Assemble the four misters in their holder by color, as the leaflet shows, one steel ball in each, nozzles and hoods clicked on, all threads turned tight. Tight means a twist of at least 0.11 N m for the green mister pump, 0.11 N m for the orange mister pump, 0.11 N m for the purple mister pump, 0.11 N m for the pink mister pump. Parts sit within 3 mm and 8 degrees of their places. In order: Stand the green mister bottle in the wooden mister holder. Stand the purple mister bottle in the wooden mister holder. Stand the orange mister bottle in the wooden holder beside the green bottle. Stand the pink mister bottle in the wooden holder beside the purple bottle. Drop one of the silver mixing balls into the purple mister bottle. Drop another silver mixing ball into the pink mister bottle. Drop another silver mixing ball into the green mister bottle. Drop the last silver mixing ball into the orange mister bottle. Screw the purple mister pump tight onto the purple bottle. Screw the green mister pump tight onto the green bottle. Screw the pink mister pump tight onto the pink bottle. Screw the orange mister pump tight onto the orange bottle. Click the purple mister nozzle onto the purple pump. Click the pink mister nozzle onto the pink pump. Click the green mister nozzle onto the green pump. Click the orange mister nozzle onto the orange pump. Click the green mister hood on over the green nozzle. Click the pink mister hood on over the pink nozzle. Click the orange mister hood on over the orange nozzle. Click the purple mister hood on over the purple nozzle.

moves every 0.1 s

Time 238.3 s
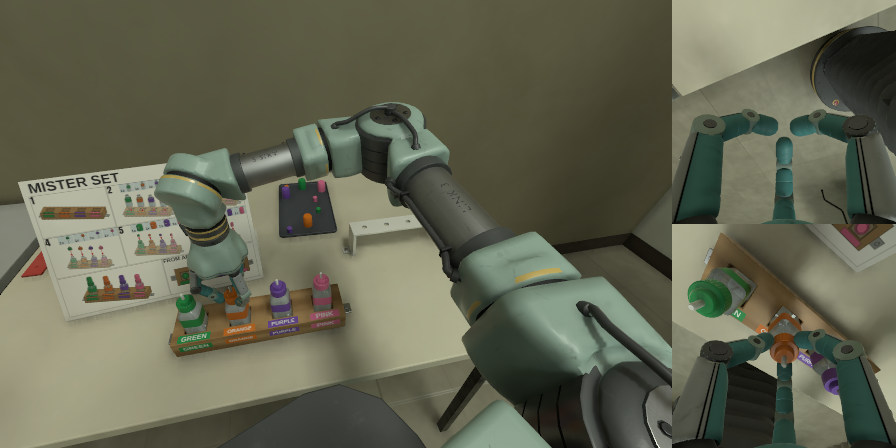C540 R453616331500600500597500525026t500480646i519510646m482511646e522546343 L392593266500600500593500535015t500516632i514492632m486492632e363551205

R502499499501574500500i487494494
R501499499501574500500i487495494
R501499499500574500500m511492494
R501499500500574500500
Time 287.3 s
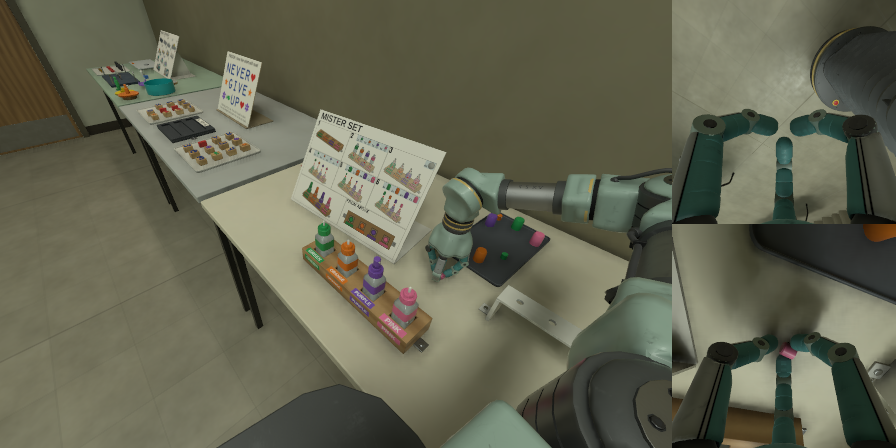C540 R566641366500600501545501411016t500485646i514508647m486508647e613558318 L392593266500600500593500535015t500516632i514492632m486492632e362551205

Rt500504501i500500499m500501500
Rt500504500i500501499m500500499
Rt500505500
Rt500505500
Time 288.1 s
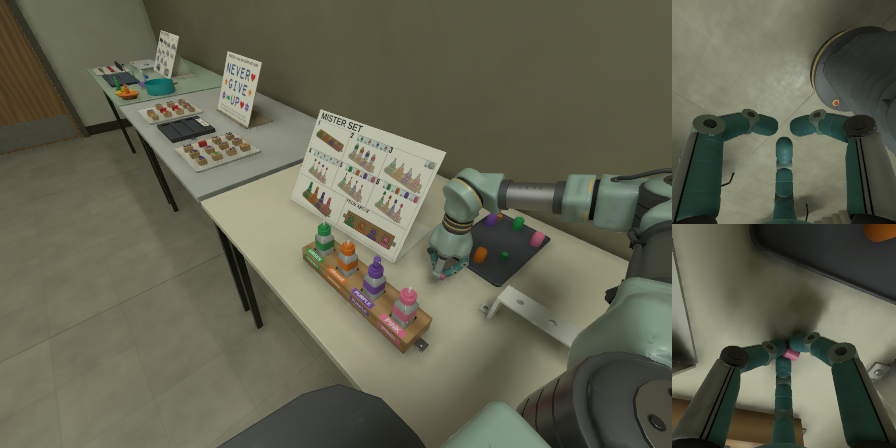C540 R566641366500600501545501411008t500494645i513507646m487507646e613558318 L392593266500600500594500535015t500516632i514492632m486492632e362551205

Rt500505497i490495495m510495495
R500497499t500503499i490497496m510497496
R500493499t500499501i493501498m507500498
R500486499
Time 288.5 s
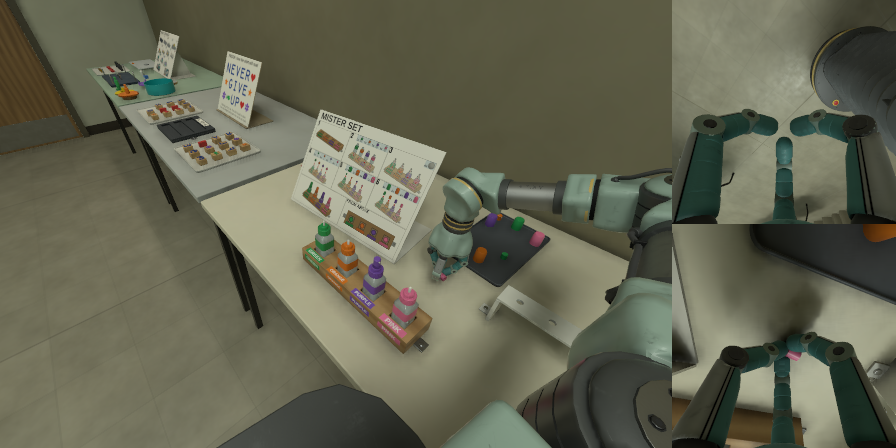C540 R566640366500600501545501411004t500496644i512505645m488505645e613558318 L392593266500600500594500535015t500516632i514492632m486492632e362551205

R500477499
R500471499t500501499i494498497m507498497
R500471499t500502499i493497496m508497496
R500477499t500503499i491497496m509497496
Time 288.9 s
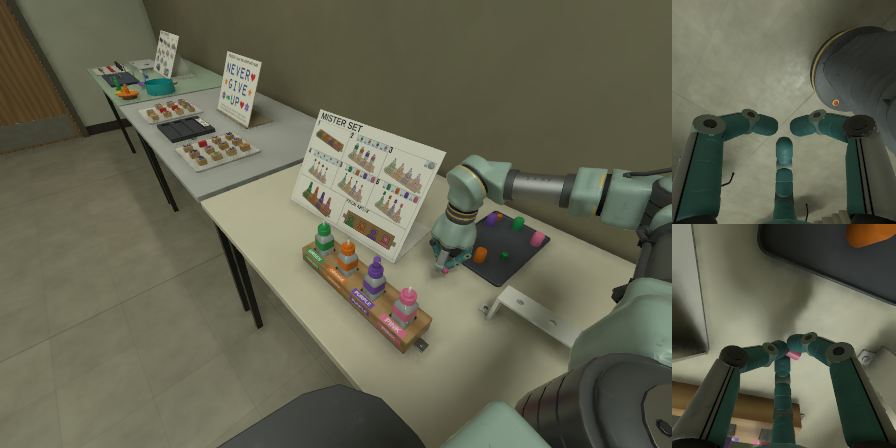C540 R566633366500600501545501411004t500496644i512505645m488505645e614557316 L392593266500600500593500535015t500516632i514492632m486492632e362551205

R500486499
Rt500502499
R500497499
hold
hold
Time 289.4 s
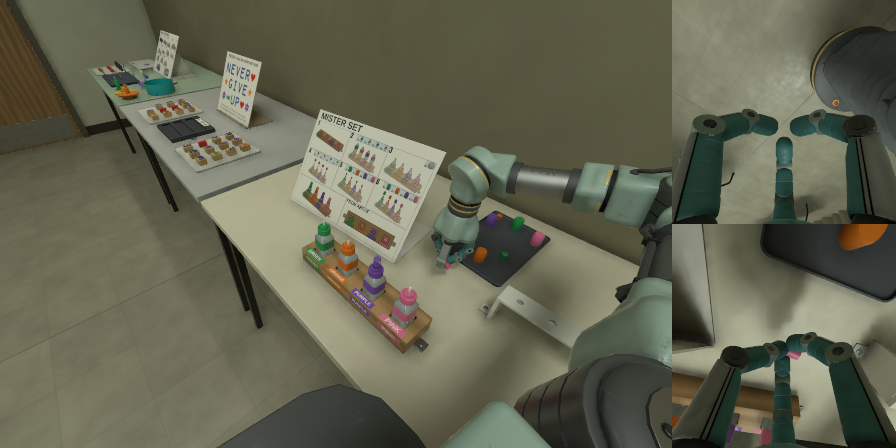C540 R566630366500600501545501411004t500496644i512504645m488505645e615557316 L392593266500600500593500535015t500516632i514492632m486492632e362551205

R499499499501495506500
R498500499502490512500
R497500498503484518500
R496500498505481522500
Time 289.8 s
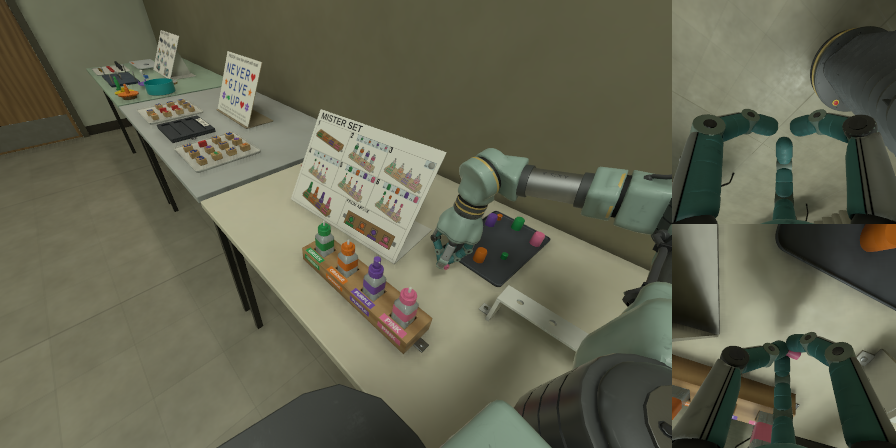C540 R565630366487599502554509416004t500496644i512504645m488505645e617557313 L392593266500600500594500535015t500516632i514492632m486492632e362551205

R495500498507478525500i491498495
R495501499509477527500
R495502499512476528500
R494502498514476528500i491498496
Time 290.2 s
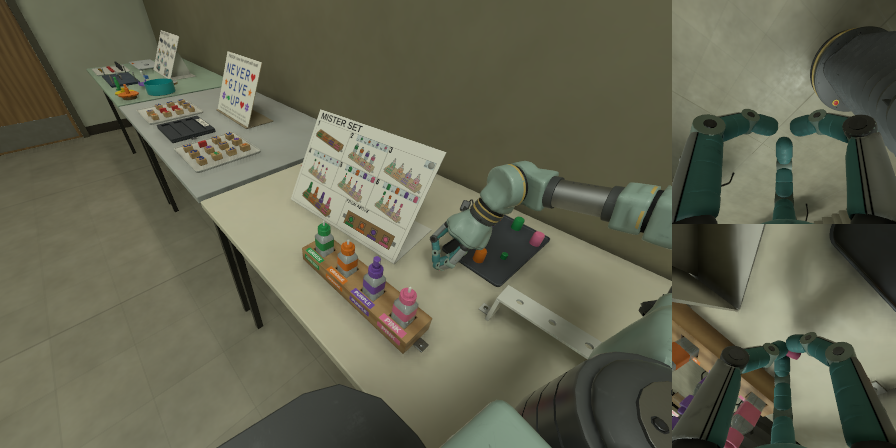C540 R562631366458591504567534435004t500496644i512504645m488505645e622559306 L392593266500600500593500535015t500516632i514492632m486492632e362551205

R494502498517477529500e508507485
R494502498518478529500e504507491
R493502499520480529500e501505497
R493502499521482528500e497502504
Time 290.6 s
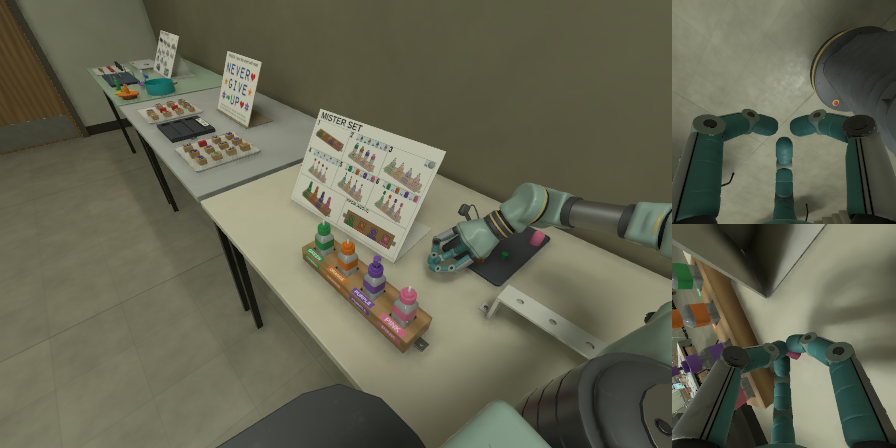C540 R559631366430571506564566461004t500496644i512504645m488505645e624561302 L392592266500600500594500535015t500516632i514492632m486492632e362551206

R493502499521484526500e494500510
R494502499521486524500e490500515
R494501499520489522500m509497495e488502518
R495502499518491519500e486503519
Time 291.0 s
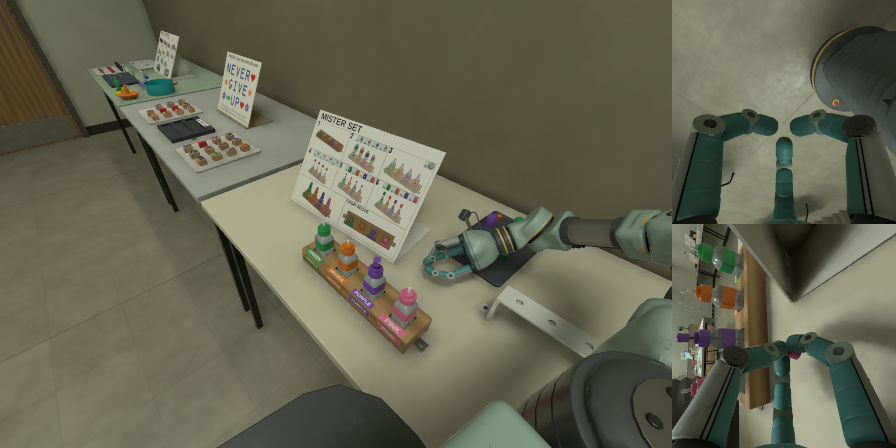C540 R557632366413549507548587487003t500496644i512504645m488505645e622561306 L392593266500600500593500535015t500516632i514492632m486492632e362551205

R497509500513495513500t500502498e485506519
R498516500m509498496e485508518
R499518499e488509514
R499514498501500501500e491508510
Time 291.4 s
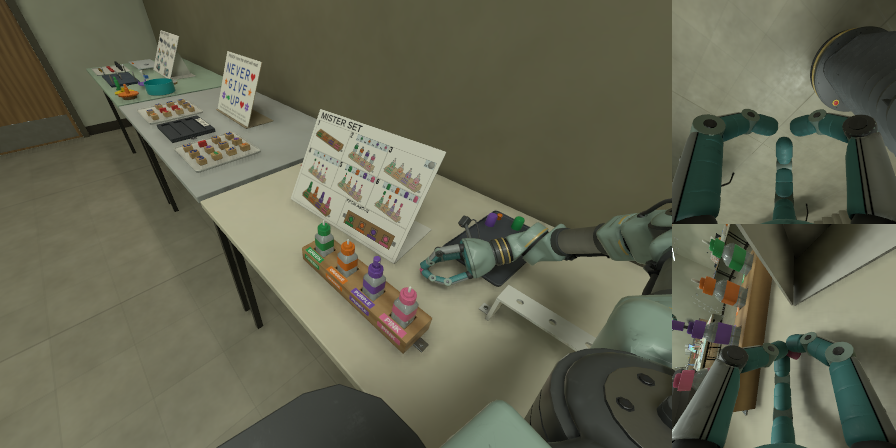C540 R556637366409540508540591496003t500496643i512504645m488504645e618563311 L392593266500600500593500535015t500516632i514492632m486492632e362551205

R499507498e495506505
Rt500502499
hold
R500499499
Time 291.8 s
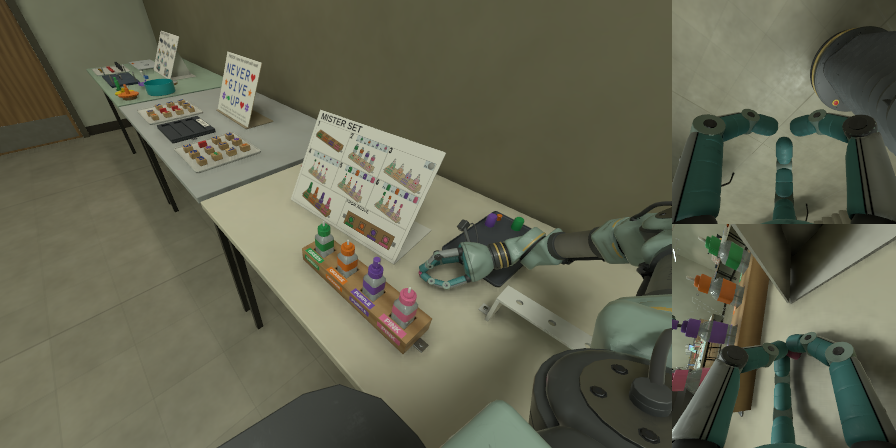C540 R556639366409540508540592496004t500496643i512504645m488504645e617565312 L392593266500600500594500535015t500516632i514492632m486492632e362551205

hold
hold
Rt500501499i495499498m505499498
Rt500501500i499500500m501500500
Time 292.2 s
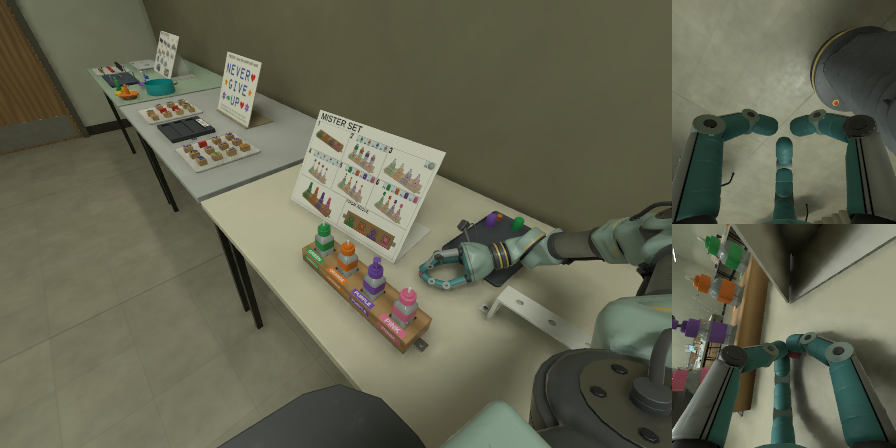C540 R556639366409540508540592496004t500496643i512504645m488504645e617565312 L392593266500600500593500535015t500516632i514492632m486492632e362551205

R500498499t500498500i501501500m499501500
Rt500497500i502502500m498502500
Rt500496500i503503500m497502500
Rt500489501i506505500m494505500
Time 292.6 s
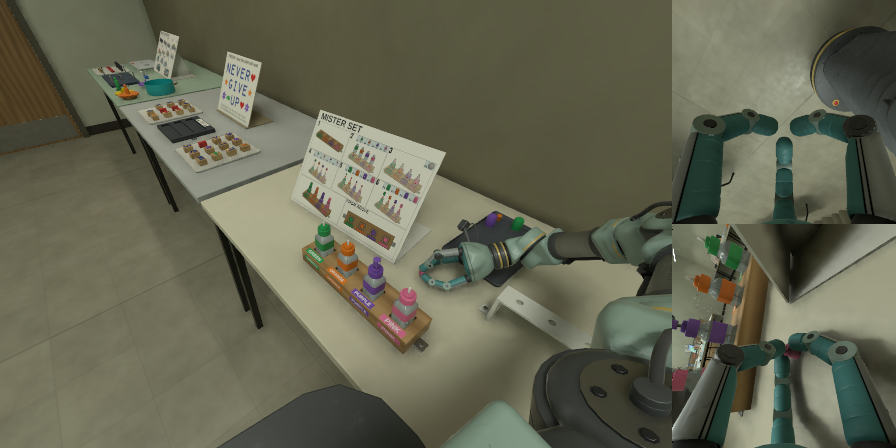C540 R556639366409540508540592496011t500492643i515506645m485506645e617565312 L392593266500600500593500535015t500516632i514492632m486492632e362551205

Rt500488502i505505501m495505501
Rt500490502i502503501m498503501
Rt500494502
Rm500501501
hold
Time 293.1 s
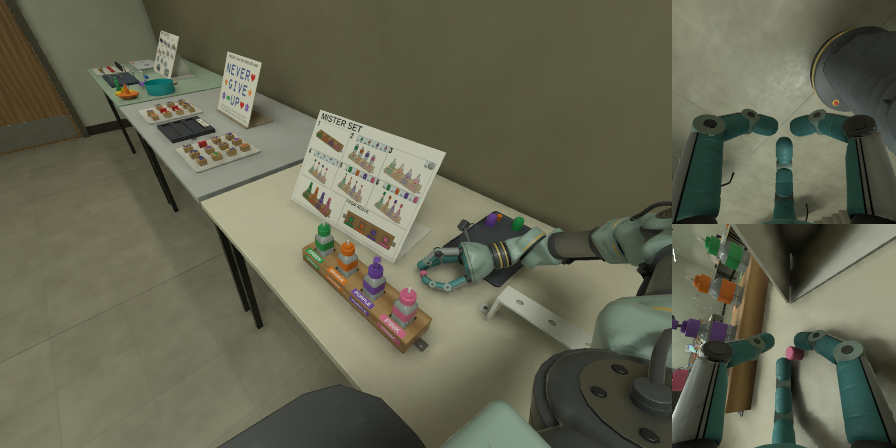C540 R556639366409540508540592496026t500479646i518510646m481511647e617565312 L392593266500600500594500535015t500516632i514492632m486492632e362551205

Ri500501500
R504495499
R513490498
R521484497
R526481496
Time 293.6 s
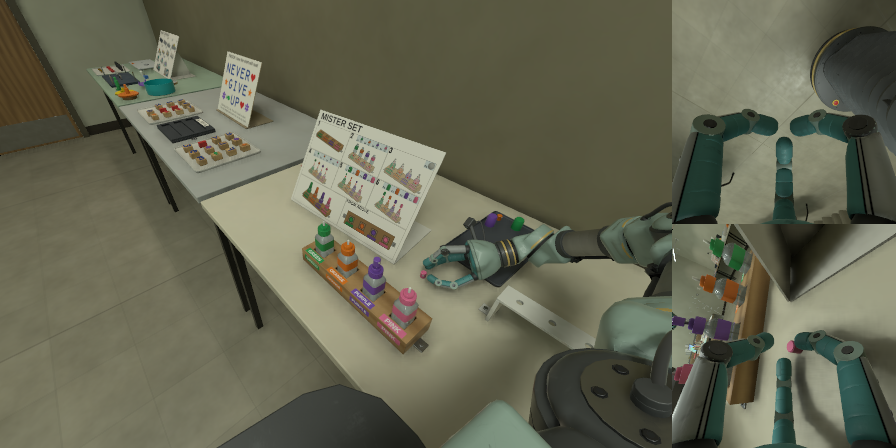C540 R561636365409540508540592496026t500479646i518511646m481511647e619564310 L392593266500600500594500535015t500516632i514492632m486492632e362551205

R522481496502499496500
R511485498505497490500
R500489499508494482500
R493490499510491475500
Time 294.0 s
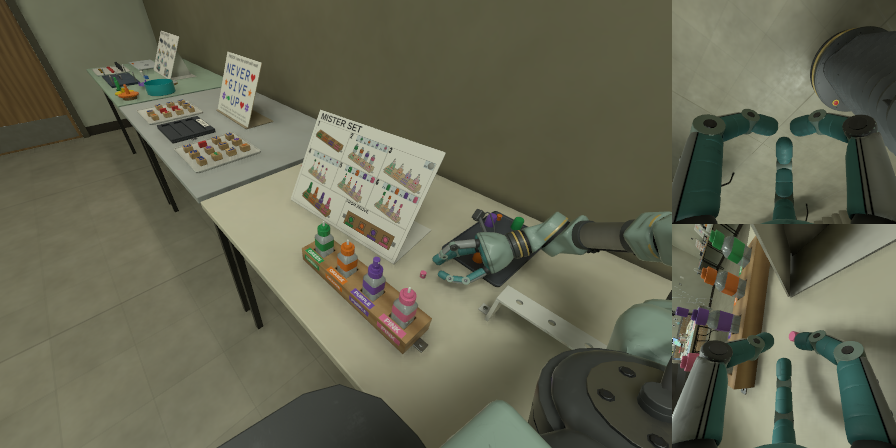C540 R564632365414550507551586502026t500479646i518511646m481511647e622561305 L392593266500600500593500535015t500516632i514492632m486492632e362551205

R490490500511490472500
R490489501512489470500
R491490501511488471500
R492490501509489473500
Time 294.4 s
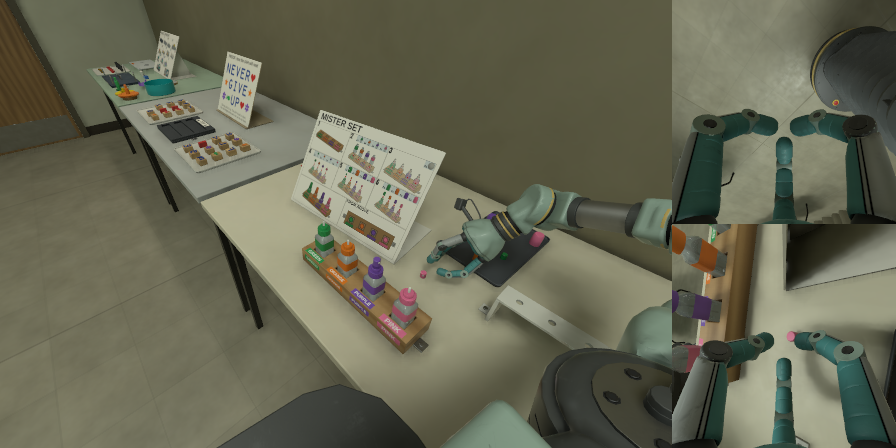C540 R562630365434575505574564520026t500479646i518511646m481511647e625558302 L392593266500600500593500535015t500516632i514492632m486492632e362551206

R492493501507489475500
R492496500506489477500
R492499500505488476500
R492500500505486474500
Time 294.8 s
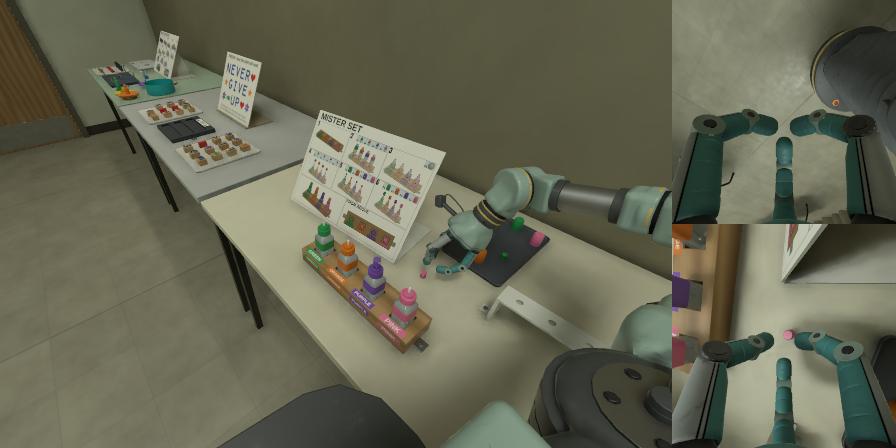C540 R560630365455589503585542534026t500479646i518511646m481511647e623558305 L392593266500600500594500535015t500516632i514492632m486492632e362551206

R490500500504484472500
R490501501503483471500
R490500501502484471500
R491500501501485474500
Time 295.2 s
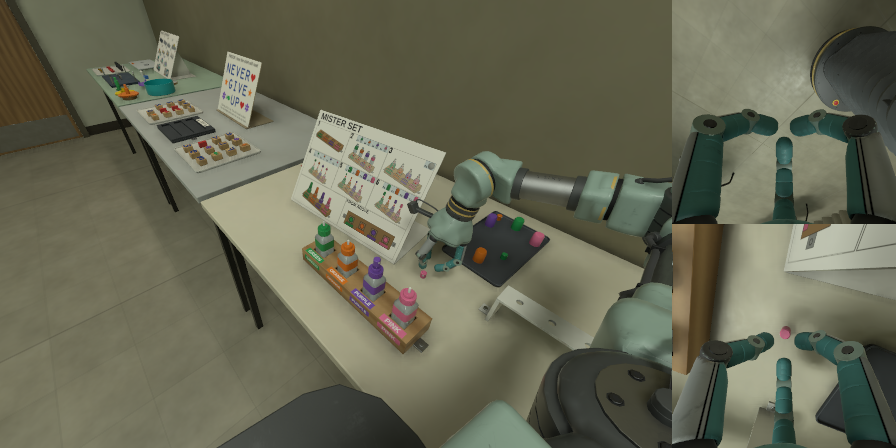C540 R558631366485599501585513550026t500479646i518511646m481511647e616559314 L392593266500600500594500535015t500516632i514492632m486492632e362551205

R493500500500488479500
hold
R498499499
hold
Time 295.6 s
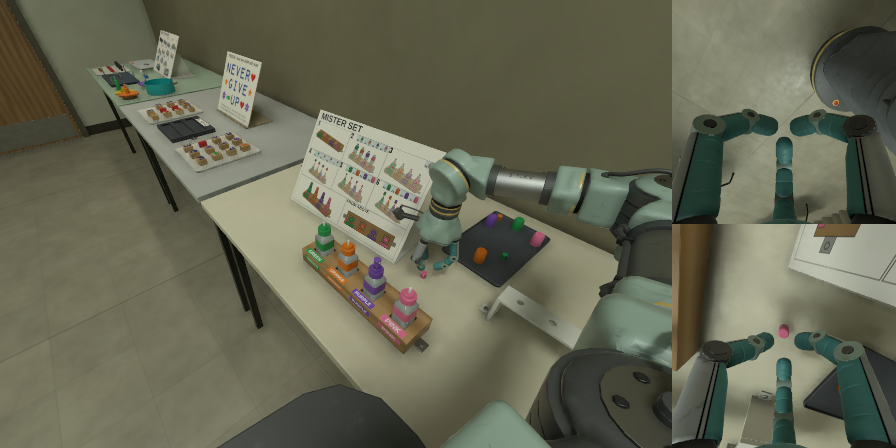C540 R557631366499600500582501557026t500479646i518511646m481511647e610560320 L392593266500600500594500535015t500516632i514492632m486492632e362551205

hold
hold
R499509499
R498518499
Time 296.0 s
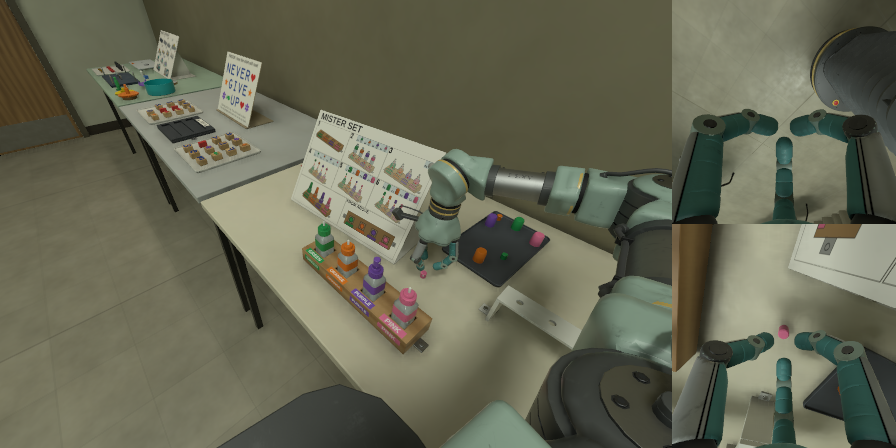C540 R556632366499600500582501557026t500479646i518511646m481511647e610561321 L392593266500600500593500535015t500516632i514492632m486492632e362551205

R499525499
R499525499
R500517499
hold
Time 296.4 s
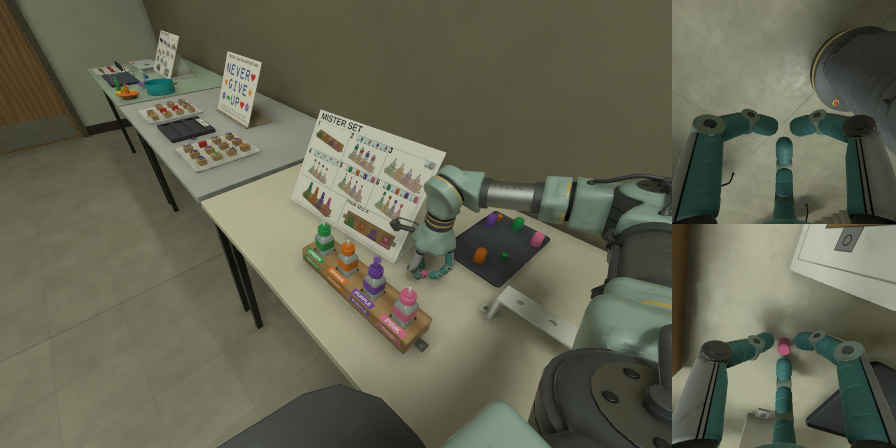C540 R556640366499600499582501557026t500479646i518511646m481511647e609563322 L392593266500600500593500535015t500516632i514492632m486492632e362551205

hold
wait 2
Rt500504501i494496501m505497500
Ri492495501
Rt500505500i496497500m505497500
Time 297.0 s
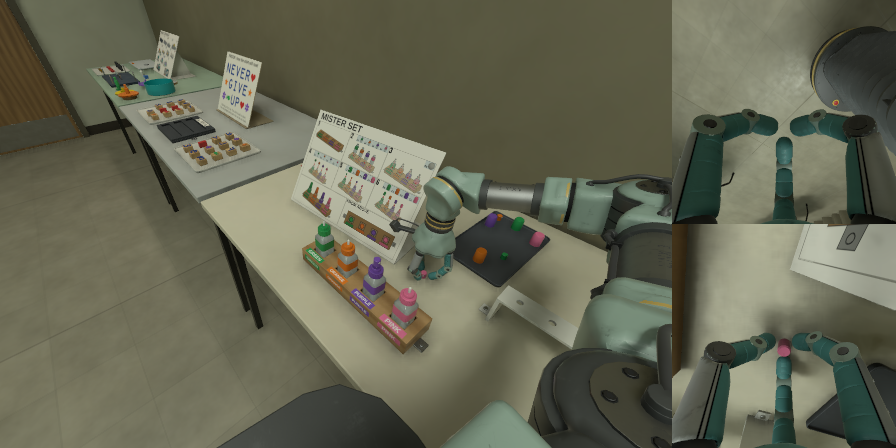C540 R556640366499600500582501557019t500482647i514509647m484509647e609563322 L392593266500600500594500535015t500516632i514492632m486492632e362551205

Rt500506499i496498499m505497499
Rt500506498i494496497m506496497
Rt500510495i486492492m513493492
Rt500515492i480488487m520489487
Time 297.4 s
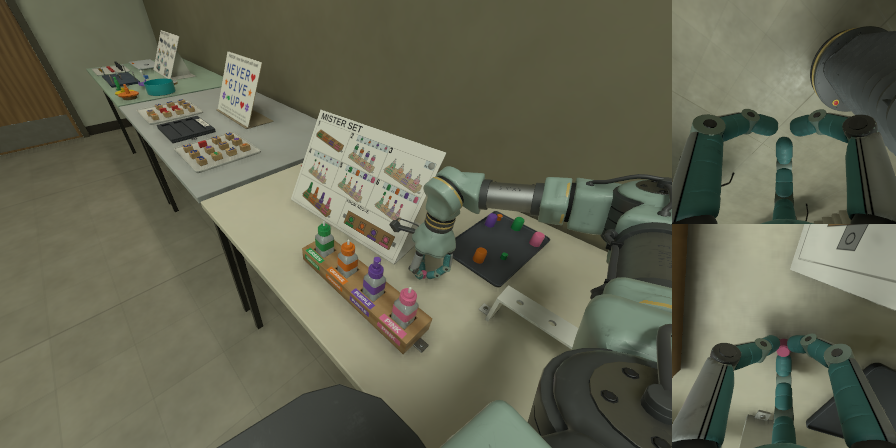C540 R556640366499600500582501557010t500486646i511506646m488507646e609563322 L392593266500600500593500535015t500516632i514492632m486492632e362551205

Rt500516491i479488486m520489487
R500495499
R500489499i481489487
R496477493
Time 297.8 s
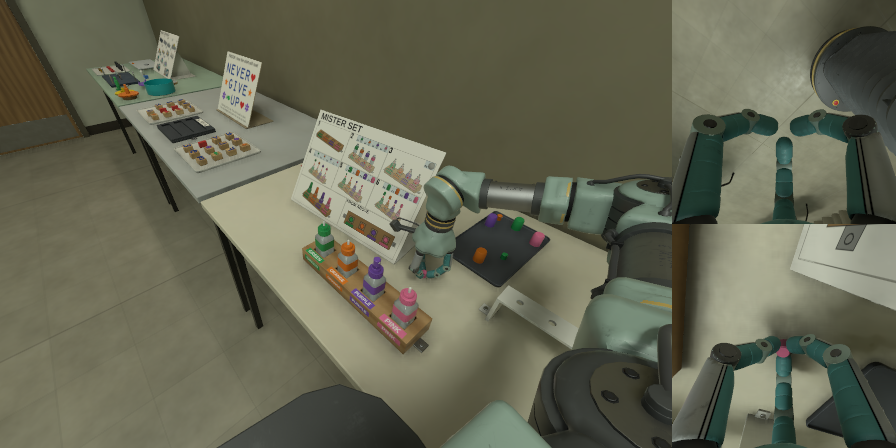C540 R556639366499600500582501557009t500487646i510506646m489506646e609563322 L392593266500600500593500535015t500516632i514492632m486492632e362551205

R490463482
R482451467
R475444455
R470441446e501485500 Le501500501
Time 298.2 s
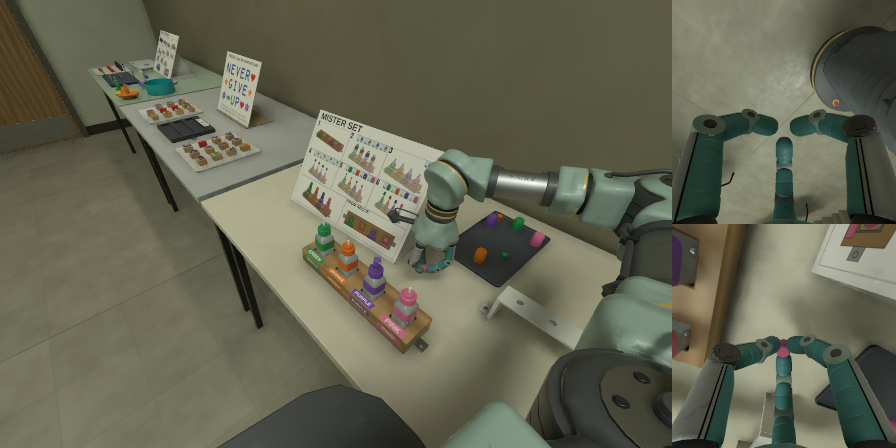C540 R551626358499600500582501557009t500487646i510506646m489506646e611560320 L392593266500600500593500535015t500516632i514492632m486492632e362551205

R468440443
R469442442
R470445444
R474459452
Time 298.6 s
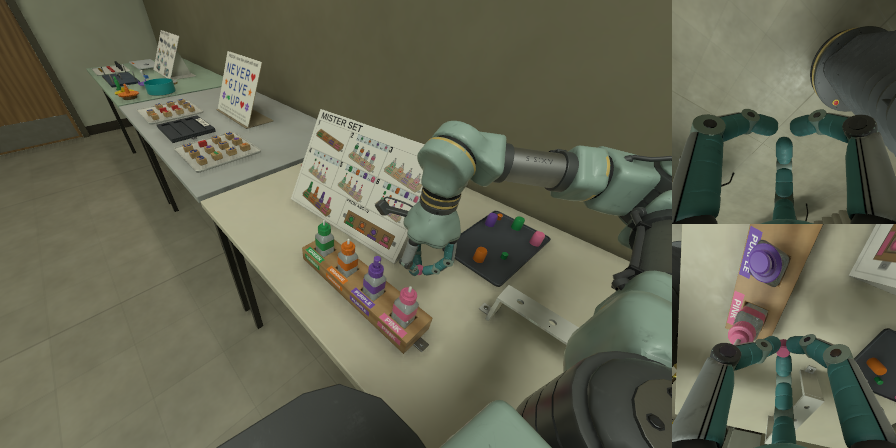C540 R541607340499600500582501557009t500487646i510506646m489506646e610554321 L392593266500600500593500535015t500516632i514492632m486492632e362551205

R481481465
R489499478
hold
R498503496
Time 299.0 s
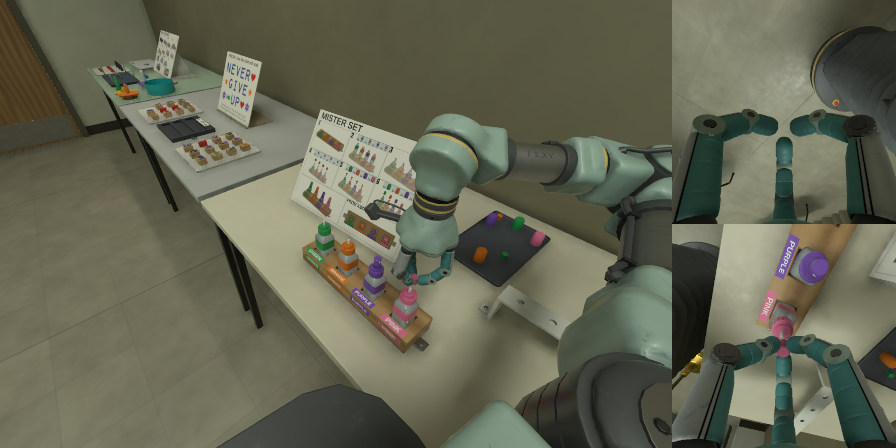C540 R537603331499600500582501557009t500487646i510506646m489506646e607553324 L392593266500600500594500535015t500516632i514492632m486492632e362551205

hold
hold
R500499499
R500500499
R500503499
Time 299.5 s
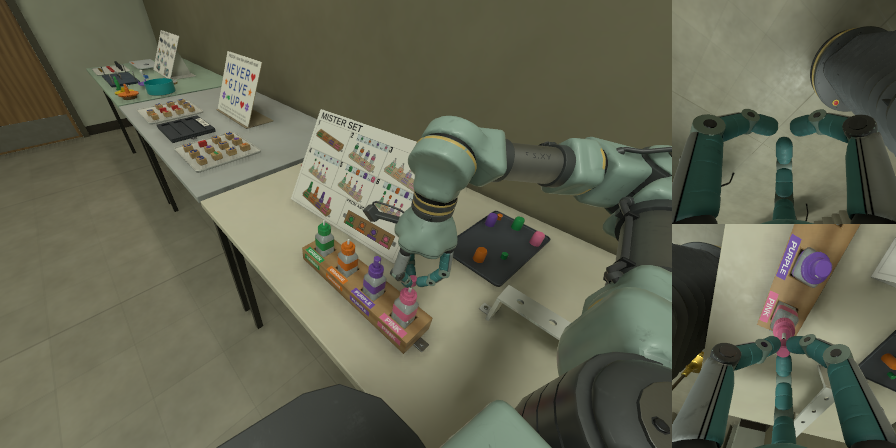C540 R536604331499600500582501557009t500487646i510506646m489506646e606553324 L392593266500600500594500535015t500516632i514492632m486492632e362551205

R500507500
R500509500
R500508500
R500505499
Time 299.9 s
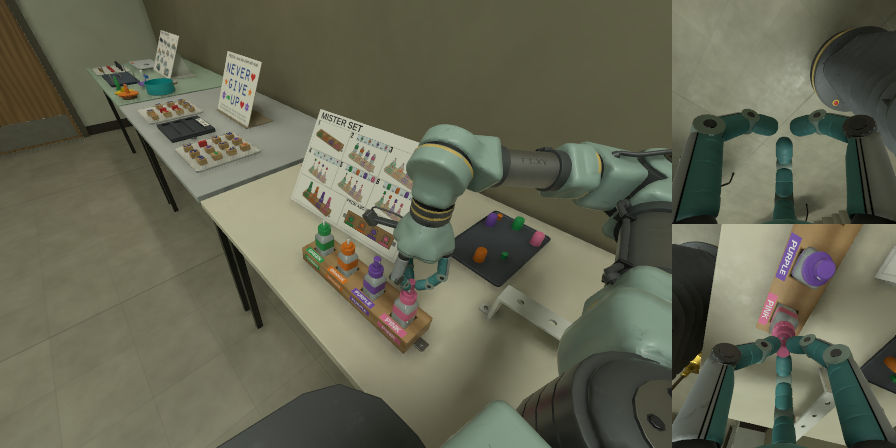C540 R536606331499600499582501557009t500487646i510506646m489506645e606554324 L392593266500600500593500535015t500516632i514492632m486492632e362551205

hold
hold
hold
Rt500518490i477487484m522487485
Rt500521487i474485479m525485481
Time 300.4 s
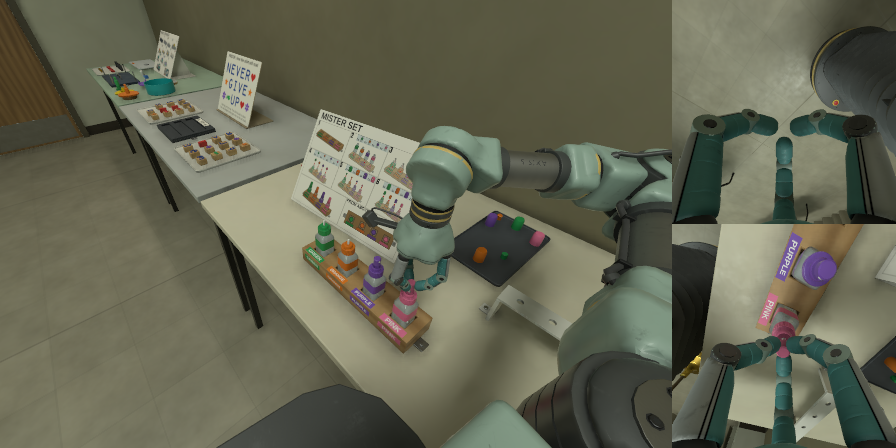C540 R536607331499600500582501557009t500487646i510506646m489506645e606554325 L392593266500600500593500535015t500516632i514492632m486492632e362551205

R500504499i473485479m526484480
R500507499
R501510499t500522487i473485479m527484480
R501512499t500522486i473483478m529484478
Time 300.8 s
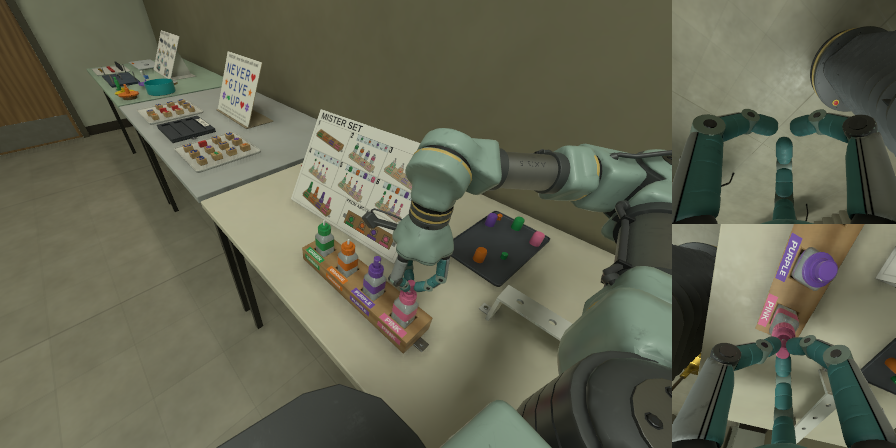C540 R536607331499600500582501557008t500488645i509506645m488506645e606555325 L392593266500600500593500535015t500516632i514492632m486492632e362551206

Rt500523485i472483476m530483476
Ri472482476
Rt500525484i470481474m532482474
Rt500526482i469480471m534481471
Rt500527481i468480470m534481470
